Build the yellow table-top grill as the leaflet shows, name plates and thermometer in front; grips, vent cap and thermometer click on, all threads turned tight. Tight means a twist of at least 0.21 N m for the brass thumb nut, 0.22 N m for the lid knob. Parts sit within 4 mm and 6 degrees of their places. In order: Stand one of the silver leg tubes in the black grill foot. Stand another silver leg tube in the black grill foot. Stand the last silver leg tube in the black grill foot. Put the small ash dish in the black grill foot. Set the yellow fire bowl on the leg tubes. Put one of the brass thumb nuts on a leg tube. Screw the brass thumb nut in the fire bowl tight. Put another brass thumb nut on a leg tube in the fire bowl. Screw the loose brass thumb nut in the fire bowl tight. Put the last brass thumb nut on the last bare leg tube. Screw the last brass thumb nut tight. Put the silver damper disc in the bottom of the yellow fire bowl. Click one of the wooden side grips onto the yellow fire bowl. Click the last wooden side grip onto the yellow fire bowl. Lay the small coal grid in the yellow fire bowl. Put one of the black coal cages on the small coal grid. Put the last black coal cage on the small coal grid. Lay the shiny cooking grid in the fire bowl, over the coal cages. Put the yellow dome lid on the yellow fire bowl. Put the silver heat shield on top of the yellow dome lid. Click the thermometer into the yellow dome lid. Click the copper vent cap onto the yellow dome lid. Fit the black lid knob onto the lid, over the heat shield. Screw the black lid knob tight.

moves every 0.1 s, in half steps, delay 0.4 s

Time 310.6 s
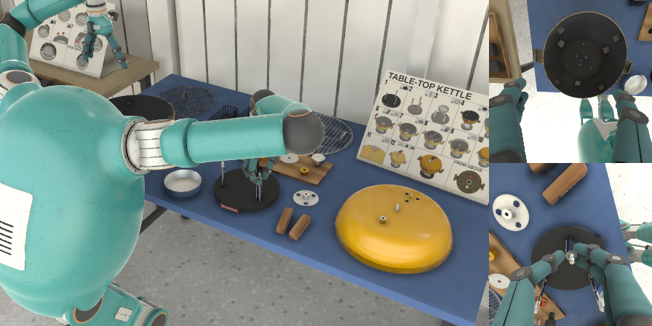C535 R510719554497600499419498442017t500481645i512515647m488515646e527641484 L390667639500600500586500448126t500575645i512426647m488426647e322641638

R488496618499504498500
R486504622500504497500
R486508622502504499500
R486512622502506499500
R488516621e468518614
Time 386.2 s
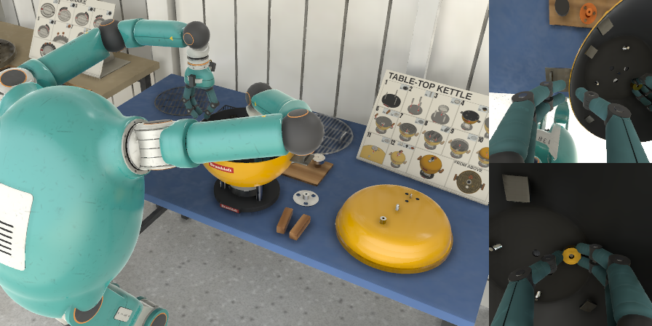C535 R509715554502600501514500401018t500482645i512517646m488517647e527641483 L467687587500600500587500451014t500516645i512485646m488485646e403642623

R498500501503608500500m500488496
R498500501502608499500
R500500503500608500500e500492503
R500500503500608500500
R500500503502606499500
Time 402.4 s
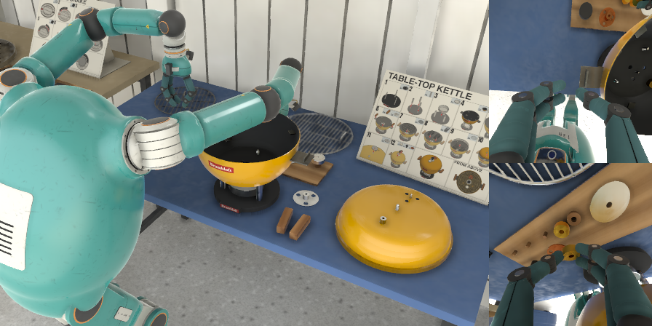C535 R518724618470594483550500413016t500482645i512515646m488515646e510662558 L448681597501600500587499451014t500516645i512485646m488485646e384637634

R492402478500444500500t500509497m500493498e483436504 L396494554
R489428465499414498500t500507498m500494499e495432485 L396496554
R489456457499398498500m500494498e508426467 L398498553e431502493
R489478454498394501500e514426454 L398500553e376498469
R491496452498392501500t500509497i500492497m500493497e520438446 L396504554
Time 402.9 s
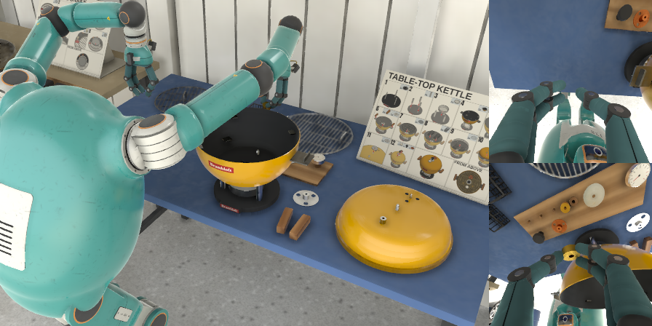C535 R518695617473594479562500421016t500482645i512515646m488515646e505646561 L423680610501600500587499451015t500516645i512485646m488485646e353638642

R488496452498392501500t500510497i500491497 L395502553
R488504449498394501500t500511496i500490497m500491497 L397508551
R491502452500392500500i500490496m500491496 L399506554501500502500
R490508451500392500500t500511496i500489496m500490496 L404508551
R488518449498392501500e536494419 L413508546
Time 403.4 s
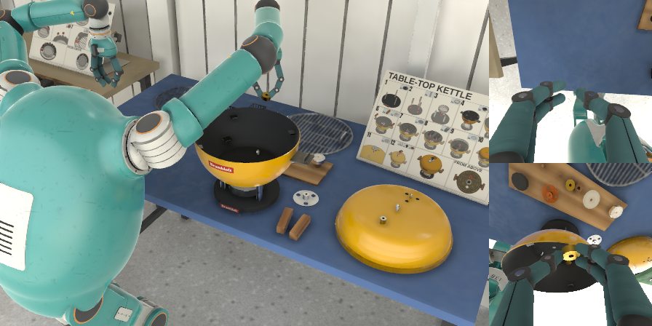C535 R516680606503594466600499506016t500481645i512515646m488514646e507626551 L391679626501600500587499451015t500516645i512485646m488485646e319639636

R490534451498392501500e537504414 L435506535501500502500
R491554452498396501500e539524414 L456504522
R494578463498420501500 L479502513
R496592474498448501500
R498580488498474501500t500509497i500491497m500492497
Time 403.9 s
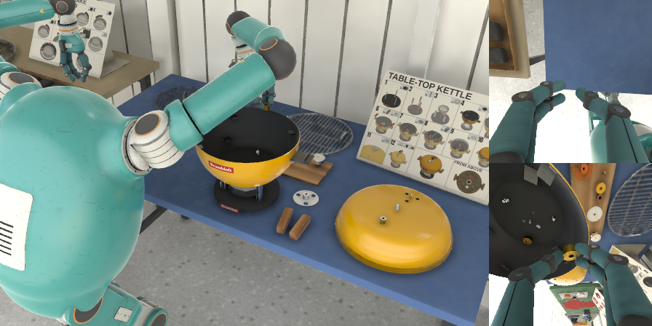C535 R513683593532593485546498589016t500482645i512515646m488515646e517622531 L364681640501600499587499451015t500516645i512485646m488485646e294635618

R497554497t500511496i500490496m500491496
R499528498m500490496
R500508500501500502500t500507497i500492497m500493497
R500500500t500507498
hold
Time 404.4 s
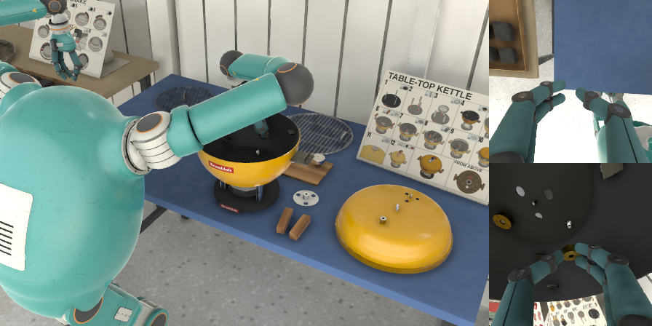C535 R512702585535593507483499599016t500482645i512515646m488515646e525630517 L358682643500600499587499451015t500516645i512485646m488485646e290634613

Ri500493498
hold
L498502501
hold
hold
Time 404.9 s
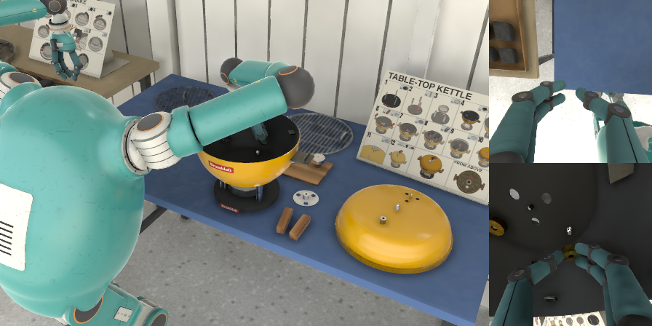C535 R512706585535594507483499598016t500481645i512515646m488514646e525632517 L358682643500600500587500451015t500516645i512485646m488485646e291634613

hold
R499502498502500499500
R494504500506500495500
R492506497508500494500
R492508497509500492500
R492508497508500491500
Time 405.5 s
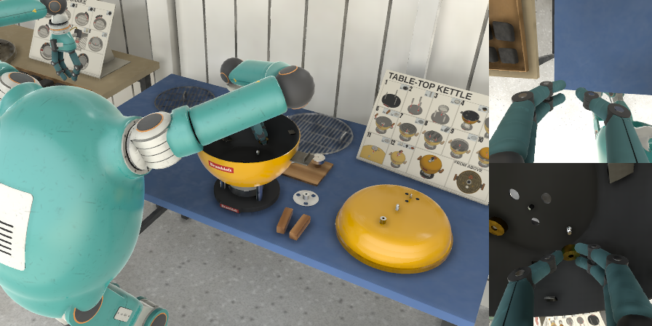C535 R512706585535594507483499599016t500481645i512515647m488514646e525632517 L358682643500600500587500451015t500516645i512485646m488485646e290634613

R492506497506500492500
R490506498508500494500
R490508498509500492500
R492508497508500494500
R493508498507500496500
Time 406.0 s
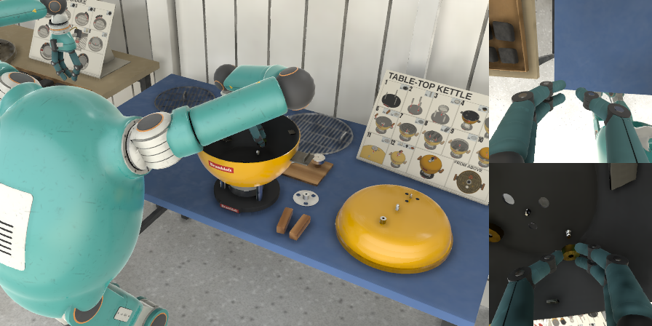C535 R510707584540590514483493598016t500481645i512515647m488514646e526633517 L358682643500600500587500451015t500516645i512485646m488485646e290634613

R496510498505500496500
R499510498
R500510500
R500510500
R500512500
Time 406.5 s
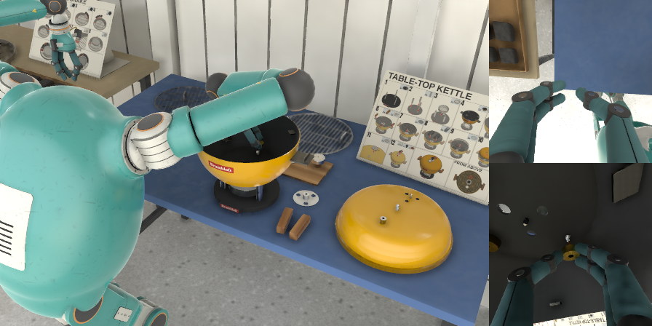C535 R508709584546587520482487597016t500481645i512515647m488514646e526634518 L358682643500600500587500451015t500516645i512485646m488485646e290634613

R500500500t500510497i500492497m500492497
hold
hold
hold
hold
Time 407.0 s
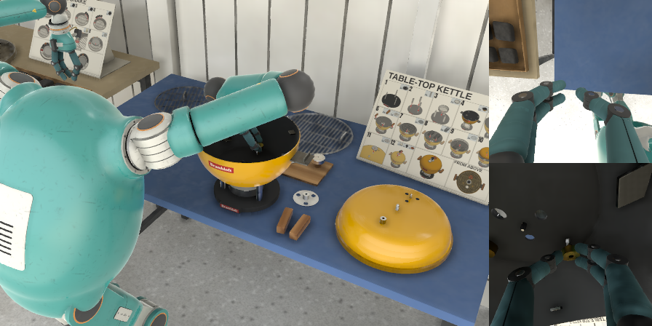C535 R508711584547586521482486597016t500481645i512514647m488514646e526635519 L358682643500600500587500451015t500516645i512485646m488485646e290634613

hold
R503490500t500507498i500493498m500492497
R508482501
R517482501t500508497
R521486503
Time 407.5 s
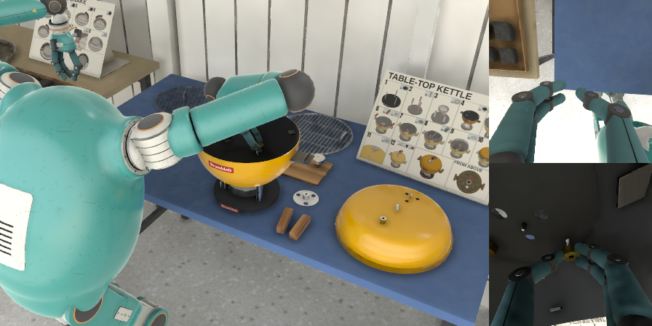C535 R508711584547586521482487597016t500482645i512514646m488515646e526635519 L358682643500600500587500451015t500516645i512485646m488485646e290634613

R514492501
hold
R500500500
hold
hold
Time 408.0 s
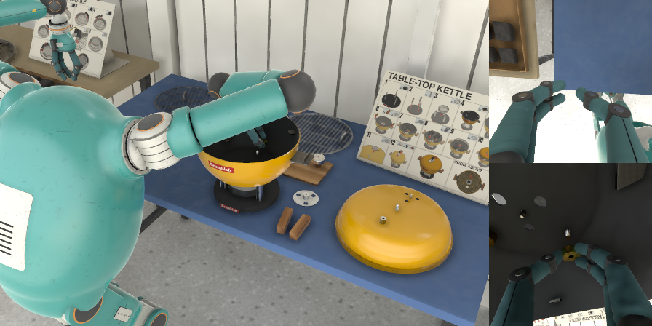C535 R511708584547586520482487597016t500481645i512514647m488515646e526634516 L358682643500600500587500451015t500516645i512485646m488485646e290634613

R494502500503500500500
R492504499
R490504498502500499500
R489506499503500497500
R489506499
R490506498503500500500
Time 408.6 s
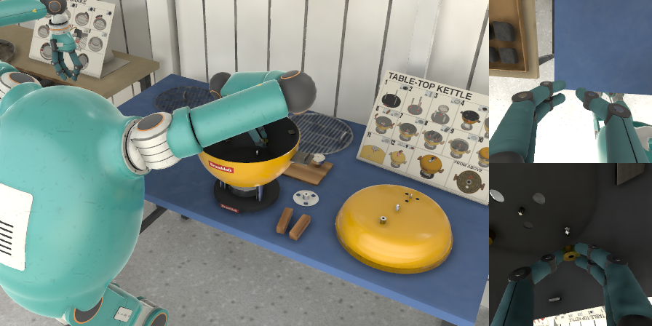C535 R511708584547586521482486597016t500481645i512514647m488515646e526634515 L358682643500600500587500451015t500516645i512485646m488485646e290634613

R492504499
R492506499502500499500
R494508500502500499500
R497510500
R500510500
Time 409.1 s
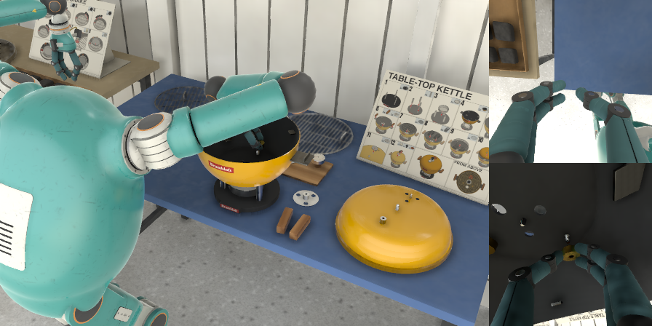C535 R508709584547585524482483597016t500481645i512514647m488515646e526635517 L358682643500600500587500451015t500516645i512485646m488485646e290634613

R500512500
R500512500
R500498500t500509497i500492497m500491496
Rt500507498i500493497m500492497
hold
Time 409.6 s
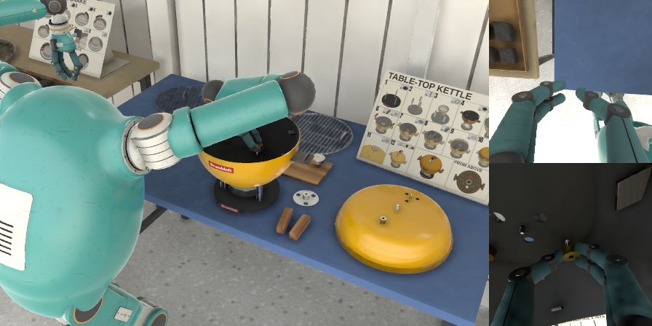C535 R507711584548584524482483597016t500481645i512514647m488515646e526636518 L358682643500600500587500451015t500516645i512485646m488485646e290634613

hold
Rt500508497
hold
hold
R504492499
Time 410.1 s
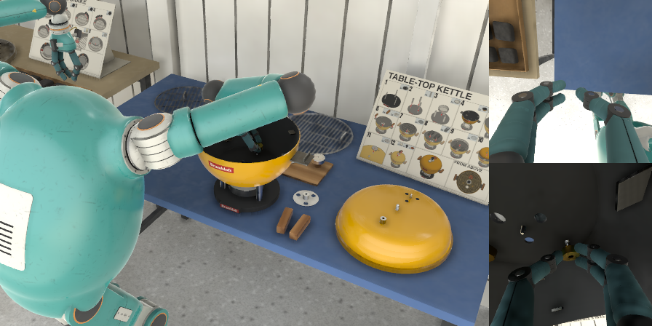C535 R507712584548584524482483597016t500481645i512514646m488514646e526636518 L358682643500600500587500451015t500516645i512485646m488485646e290634613

R508484501
R515482503
R521486503
R517490501
hold
Rt500509497
